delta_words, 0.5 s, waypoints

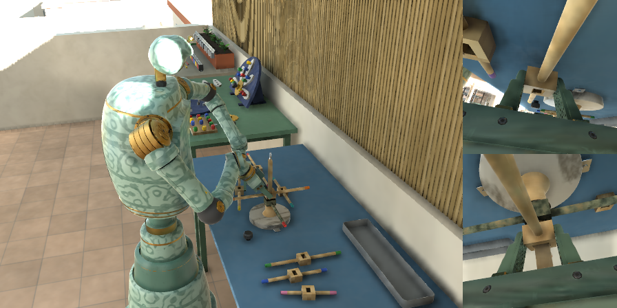R 120 934 1555, 61 78 15, -25 1 97, 39. L 7 1020 1741, -1 77 -64, 100 0 -2, 39. Base. Camera 1058, -1 44 90, 100 3 0

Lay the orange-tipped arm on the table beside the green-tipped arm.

R up 66 tipaway 0 close 10 L down 20 near 2 tipaway 0 close 10 B500500500
